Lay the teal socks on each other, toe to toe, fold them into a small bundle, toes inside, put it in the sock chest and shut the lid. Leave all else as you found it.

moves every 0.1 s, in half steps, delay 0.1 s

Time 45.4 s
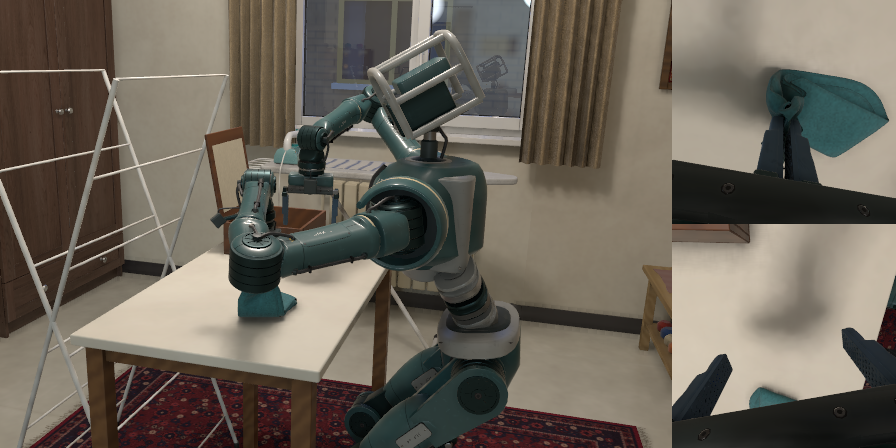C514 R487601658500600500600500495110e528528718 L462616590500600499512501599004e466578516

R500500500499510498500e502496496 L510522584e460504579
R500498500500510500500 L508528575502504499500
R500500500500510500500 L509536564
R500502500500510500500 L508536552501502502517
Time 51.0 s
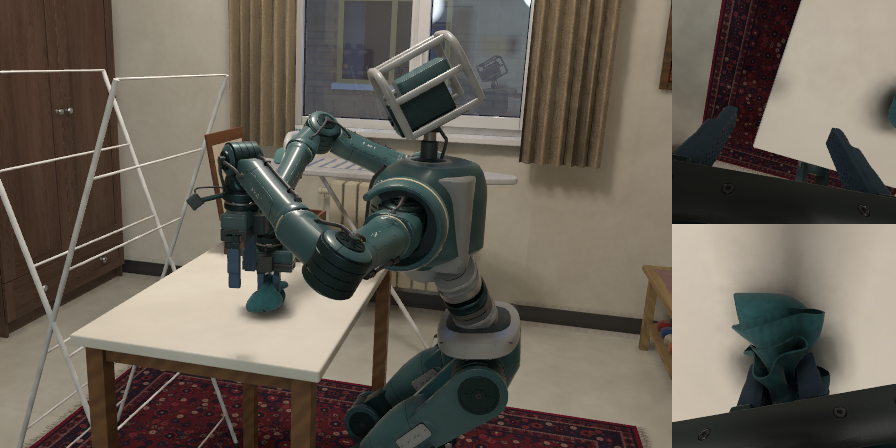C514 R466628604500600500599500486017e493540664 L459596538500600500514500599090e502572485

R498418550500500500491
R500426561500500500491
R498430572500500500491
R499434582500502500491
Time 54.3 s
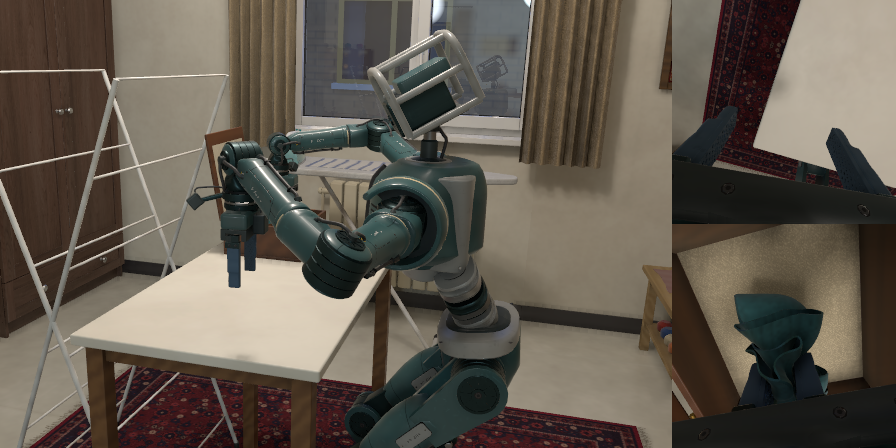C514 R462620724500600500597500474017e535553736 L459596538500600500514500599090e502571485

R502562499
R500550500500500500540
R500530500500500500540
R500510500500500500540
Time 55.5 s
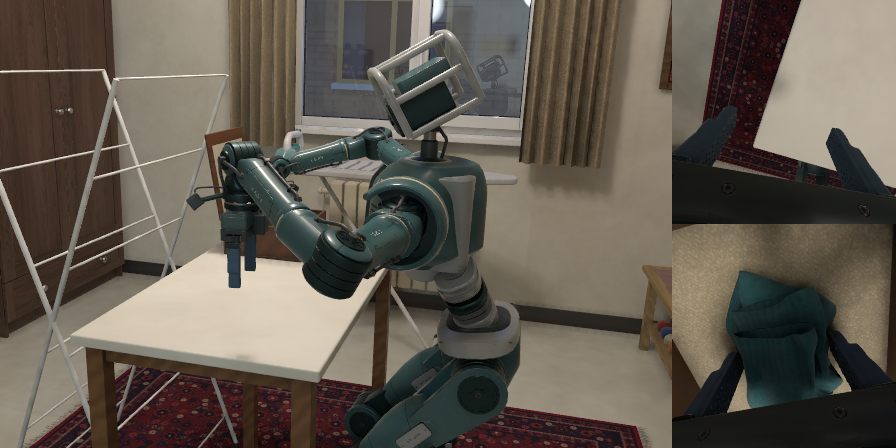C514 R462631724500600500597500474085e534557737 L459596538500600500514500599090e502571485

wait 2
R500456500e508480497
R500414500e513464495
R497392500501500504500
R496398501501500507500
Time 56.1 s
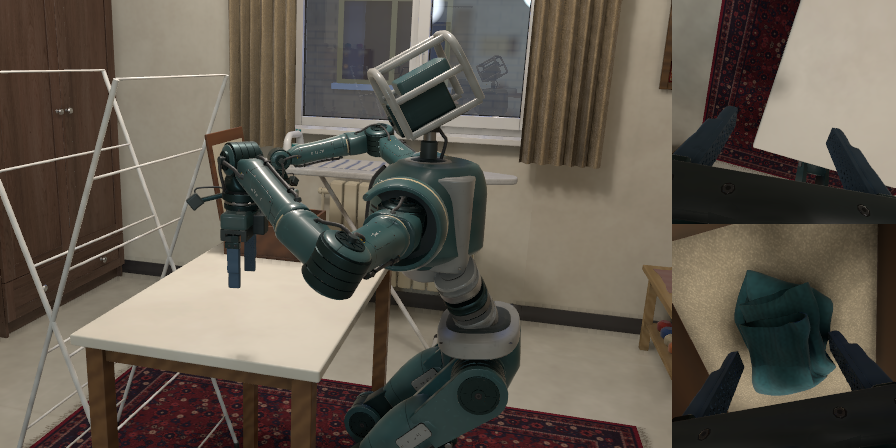C514 R462619724500600500597500474085e536552736 L459596538500600500514500599090e502571485

R491404505500500510500
R487408505501500514497
R481412508503498523500
R476414511502498529500e528480501
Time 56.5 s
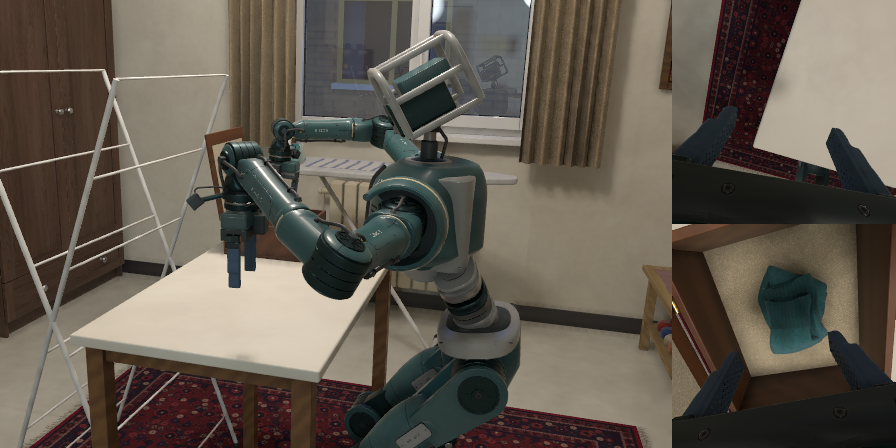C514 R460599724490599501596510474082e540548736 L459596538500600500514500599090e502571485

R474416513502498532500
R470416511503498536496
R470418511503496536500
R471416512503496536500
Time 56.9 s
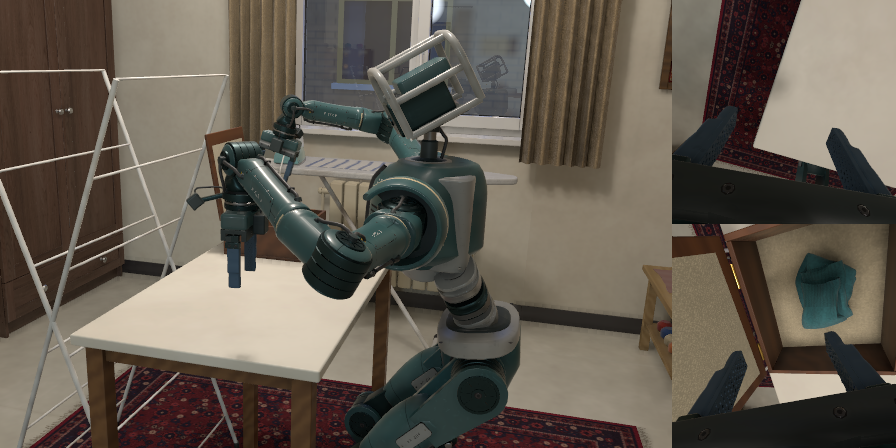C514 R454581727466594502591533476078e546545736 L459596538500600500514500599090e502571485

R469416512503498536500
R467418513504498535496
R464426513503498530500e503488495
R458434515503498526500e493484491
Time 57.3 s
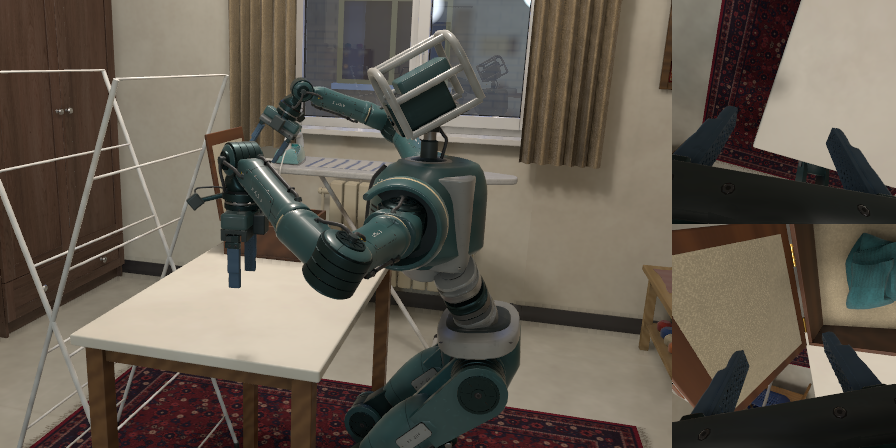C514 R447564729444583502581555479074e548544736 L459596538500600500514500599090e502571485

R448444515502498522500
R440454517501498517500
R429466520
R429478520
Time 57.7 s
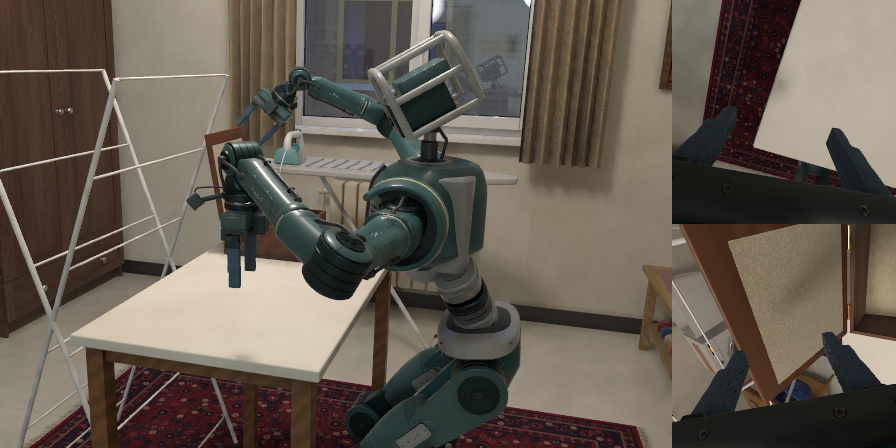C514 R436552733433574502572566480074e540540732 L459596538500600500514500599090e502572485

R453490511
R481498505
hold
hold
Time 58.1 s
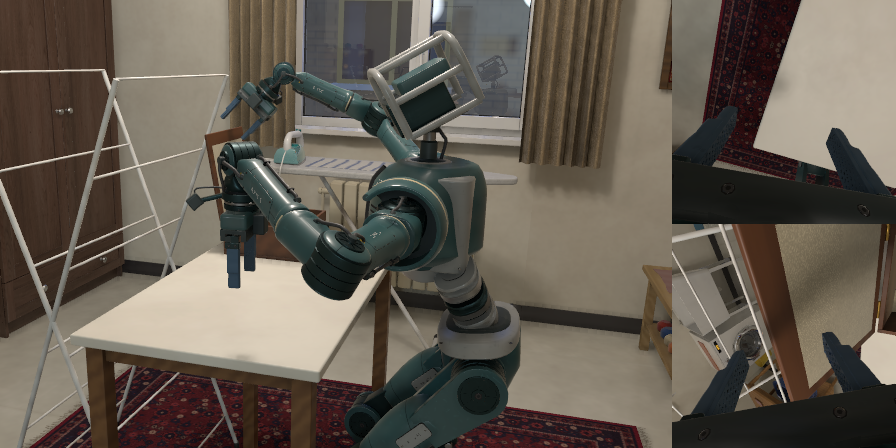C514 R427550735432574502572567481074e533539729 L460596538500600500514500599090e502572485

R488520501500500500492
R476538501500500500484
R470548501
R476542499500500503486
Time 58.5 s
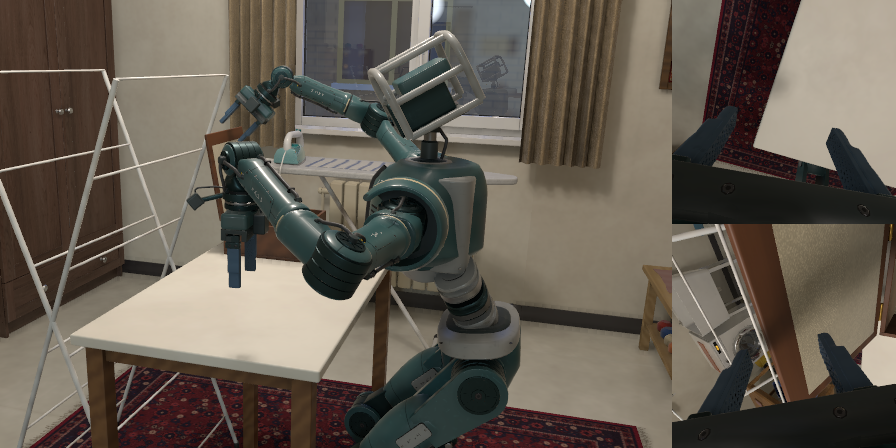C514 R424555735432574502572567481058e531542729 L459596538500600500514500599090e502572485

R514522492497496505500
R556502484495492507490e566512532
R582498479493490508500e586518539
R587506478491490507494e591530538
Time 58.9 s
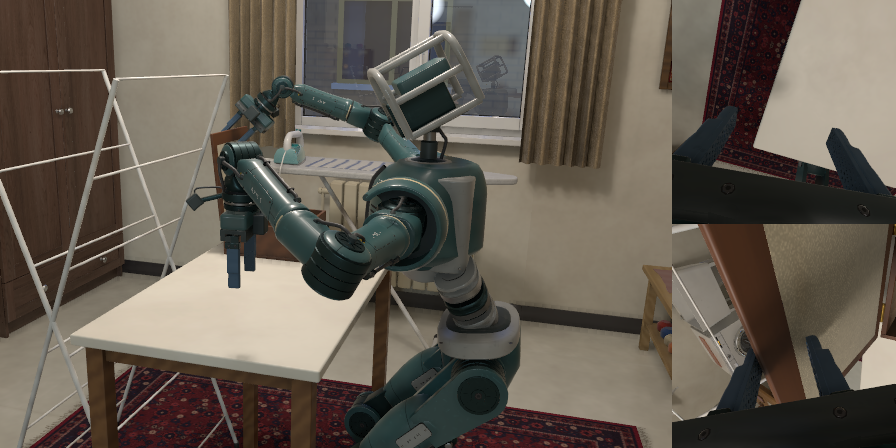C514 R432558732429570497569570482039e541545735 L460596538500600500514500599090e502571485

R591508477489488509500
R596516476490486510494
R596522473490486510496
R594530474490486510500
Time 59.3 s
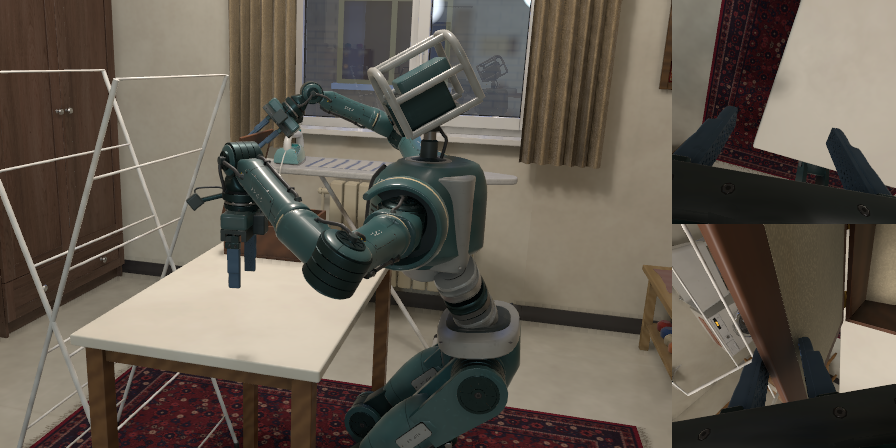C514 R448561728425565487566573482029e561556742 L459596538500600500514500599090e502571485

R590540475492486509500
R586548476492488509500
R577558478493488511500
R572566479495488509500
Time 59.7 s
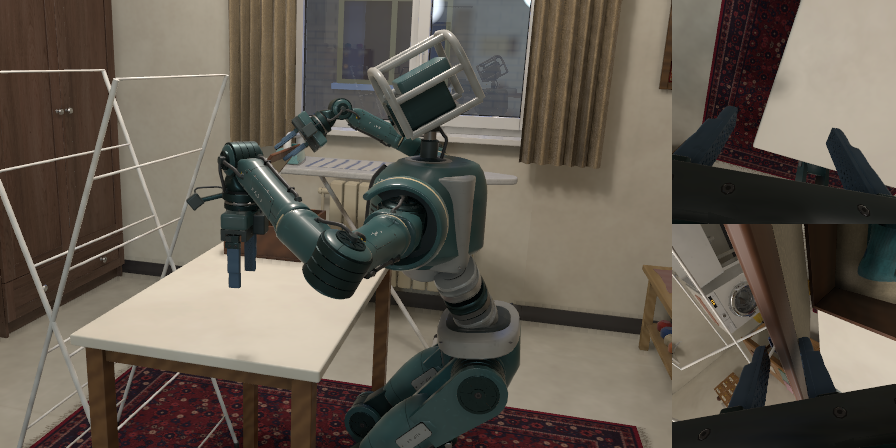C514 R468571722422557475561577483030e579572742 L459596538500600500514500599090e502571485

R565574482496492508500e576578474
R556578484498494507500e569576469
R546582487501496507500e566568464
R540582489501498504500e559554462
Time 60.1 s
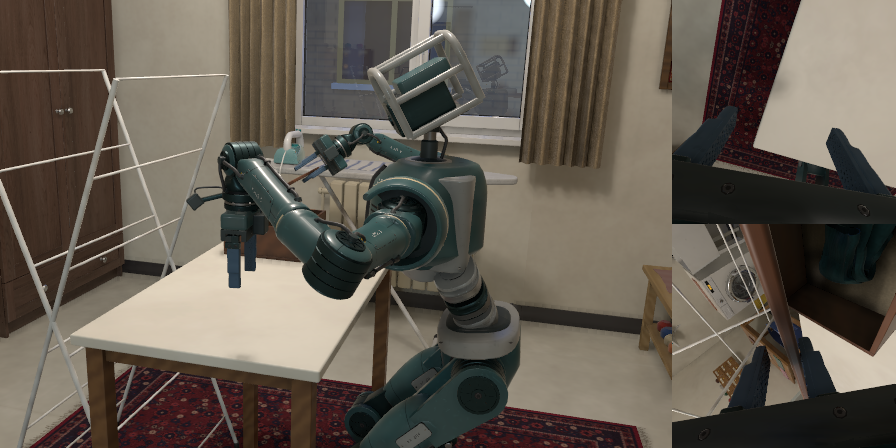C514 R480587719419551471557581485030e594587736 L459596538500600500514500599090e502571485

R534578491500498503500e552544462
R529570492500498503500e543536464
R525562493e537528469
R521552494e526522475
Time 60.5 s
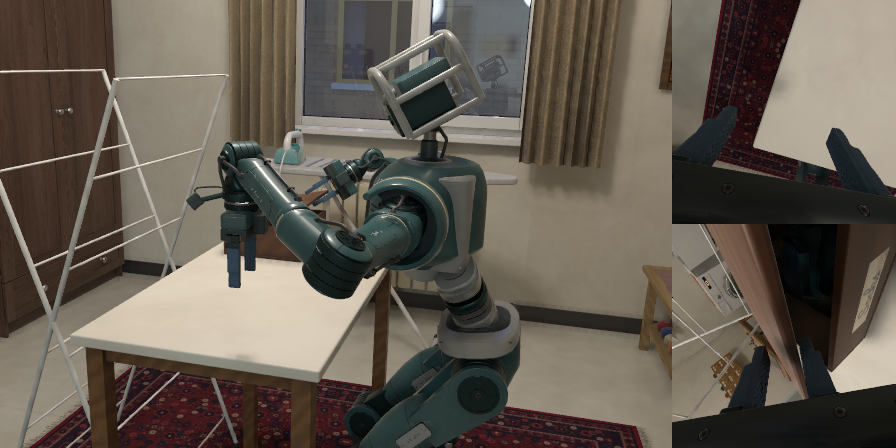C514 R486601717418549470555582485030e604595729 L459596538500600500514500599090e502571485

R516544495
R515536496
R509522498
hold
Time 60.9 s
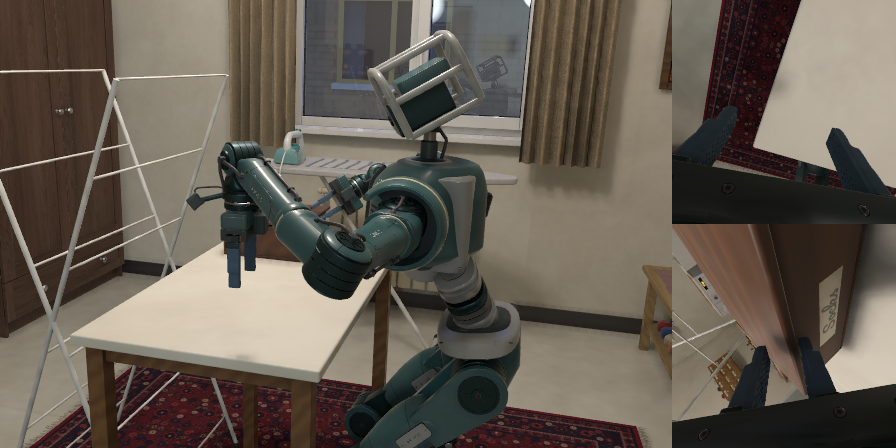C514 R490610716418549470555582485030e608598725 L459596538500600500514500599090e502571485

hold
hold
R518492504500500500511
R535480508500500500523
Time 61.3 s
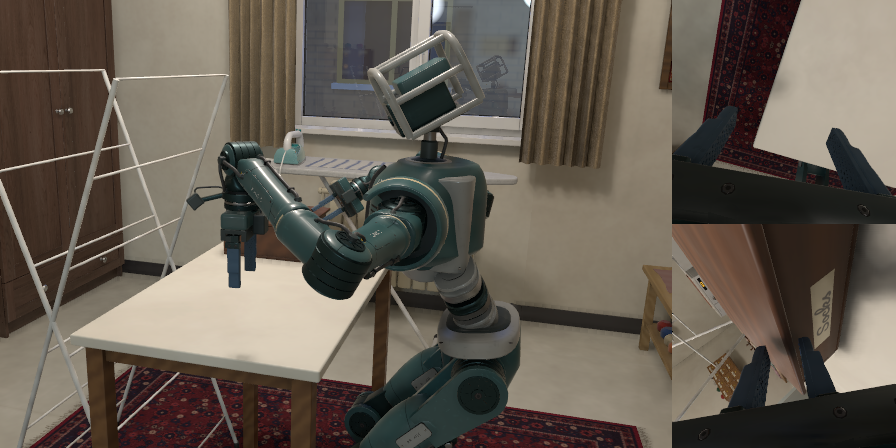C514 R491609717418549470555582485032e608598724 L459596538500600500514500599090e502571485

R542464515500500497500
R537448522499500496523e508508491
R529432531498500491500e490492513
R520422535496500485516e476472534
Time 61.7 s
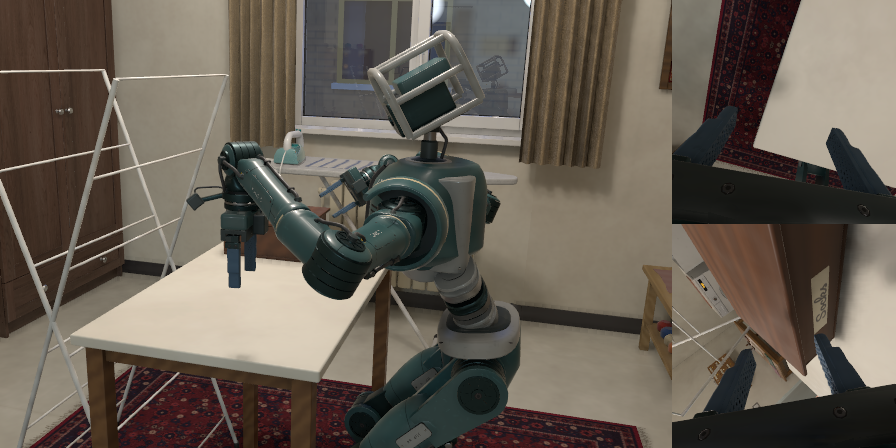C514 R499599721420552470558580485064e610599722 L459596538500600500514500599090e502571485

R511418537494500479500e458456551
R504422535493500478500
R500448523495500487500
R499480508
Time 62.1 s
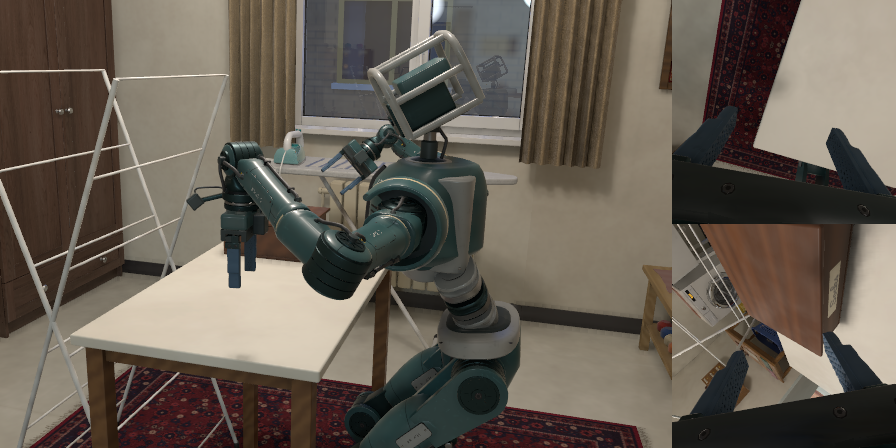C514 R500584728428561467568571481075e602590731 L459596538500600500514500599090e502572485

hold
hold
hold
hold
